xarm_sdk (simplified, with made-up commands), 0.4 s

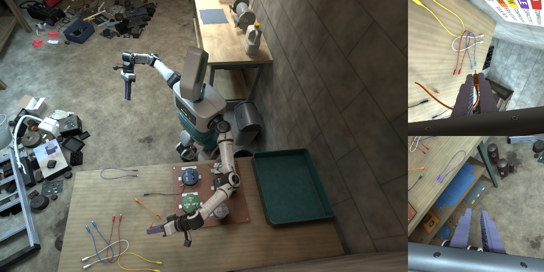R 354 -364 269, 45 36 -82, 1 -91 -40, 20. L 675 431 273, 67 -45 -59, 68 5 74, 11. Base. Camera 625 666 1411, -37 -37 -86, -77 63 6
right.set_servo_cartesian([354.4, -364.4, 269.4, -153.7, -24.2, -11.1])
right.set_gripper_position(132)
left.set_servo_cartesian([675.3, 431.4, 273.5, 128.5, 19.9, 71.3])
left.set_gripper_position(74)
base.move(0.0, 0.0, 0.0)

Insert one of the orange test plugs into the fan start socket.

right.set_servo_cartesian([354.4, -364.3, 269.5, -153.7, -24.2, -11.1])
left.set_servo_cartesian([607.0, 494.8, 274.0, 135.9, 30.5, 85.5])
left.set_gripper_position(1)
